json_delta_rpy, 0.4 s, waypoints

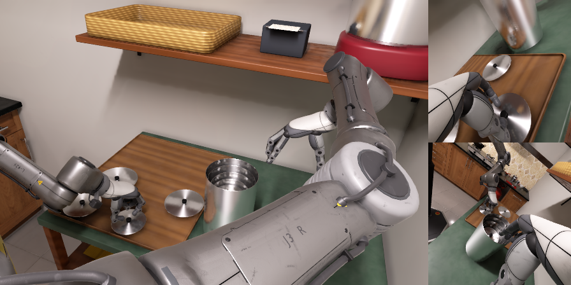R 728 -24 299, 0 -1 -100, -45 89 0, 104, tips 9 -10 133, 25 113 135, 6 113 135, -12 113 131. L 428 320 31, 0 0 -100, -100 4 0, 12, tips 16 -30 123, 18 -71 124, 7 -47 80, -11 -43 71. Base. Camera 153 -344 733, 58 62 -52, 75 -66 5

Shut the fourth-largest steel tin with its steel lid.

{"right": {"position": {"x": 0.1, "y": 0.2, "z": 0.0}, "thumb": {"thumb_x": -0.1, "thumb_y": 0.0, "thumb_z": 0.0}, "index": {"index_x": -0.2, "index_y": -0.6, "index_z": 0.0}, "middle": {"middle_x": 0.7, "middle_y": 0.4, "middle_z": -0.2}, "ring": {"ring_x": -0.4, "ring_y": 0.6, "ring_z": 0.1}}, "left": {"position": {"x": 0.6, "y": -0.1, "z": -14.7}, "thumb": {"thumb_x": 0.3, "thumb_y": -0.1, "thumb_z": 0.0}, "index": {"index_x": 0.2, "index_y": -0.4, "index_z": 0.0}, "middle": {"middle_x": 0.0, "middle_y": -0.2, "middle_z": -0.5}, "ring": {"ring_x": 0.0, "ring_y": -0.1, "ring_z": -0.3}}}
